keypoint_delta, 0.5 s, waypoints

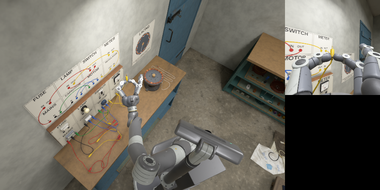R -27 984 725, -21 -43 88, 97 0 24, 5, tips 0 -16 159, 30 91 177, 0 12 161, -30 92 178. Base. Camera 2381, 6 85 53, 100 -7 0

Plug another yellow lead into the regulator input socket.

R504493505516502506508502502t500509494i500502499m500487493r500502499 B500500500
